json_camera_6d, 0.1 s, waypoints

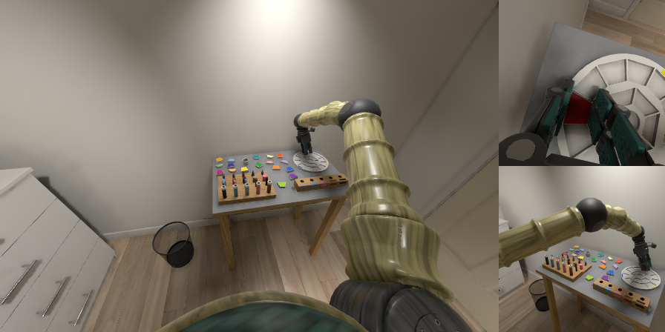R 395 -110 1141, 37 69 62, 16 61 -78, 34. Camera 666, 0 -78 -62
{"arm": {"position": [0.395, -0.110, 1.141], "rotation": [0.916, -0.384, -0.116, 0.157, 0.609, -0.777], "gripper": 0.034}}

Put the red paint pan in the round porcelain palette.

{"arm": {"position": [0.394, -0.109, 1.142], "rotation": [0.916, -0.383, -0.116, 0.159, 0.614, -0.773], "gripper": 0.042}}
